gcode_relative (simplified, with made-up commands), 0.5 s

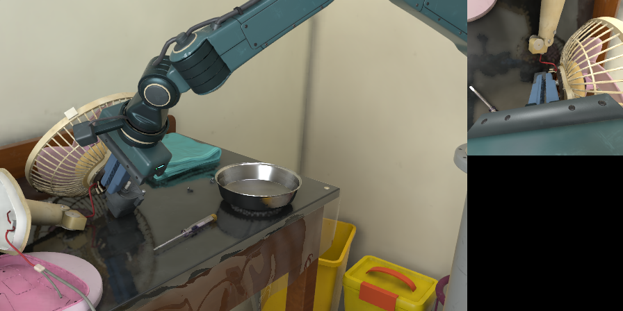R 648 36 72, 37 -43 -82, 63 -53 56, 6. Camera 537 856 426, -8 -93 -35, -100 7 4

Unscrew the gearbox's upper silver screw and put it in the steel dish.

G91 G1 X1.1 Y-2.2 Z1.5 A9.7 B-8.5 C-19.6 S6.9
